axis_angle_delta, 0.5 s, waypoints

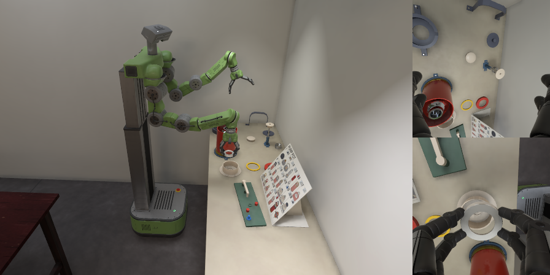R 539 -284 176, 0 0 -100, -100 7 0, 49, tips 19 -32 146, 18 33 146, -18 32 146, -18 -32 146. L 639 228 426, 41 2 -91, 91 1 41, 126, tips 19 92 135, 18 -91 135, -18 -92 135, -18 92 135. Base. Camera 420 -1708 1086, -2 87 -49, 100 3 2

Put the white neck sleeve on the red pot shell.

right position: 2.2 14.4 8.7; rotation: 0.32 0.95 0.04 0.2; gripper: 3.4; thumb: 0.0 1.3 -0.3; index: 0.0 -2.0 -0.5; middle: 0.0 -2.1 -0.5; ring: 0.0 1.9 -0.5
left position: 0.0 0.0 0.0; thumb: 0.0 -0.1 0.0; index: 0.0 0.0 0.0; middle: 0.0 0.1 0.1; ring: 0.0 0.0 0.0
base: 0.0 0.0 0.0
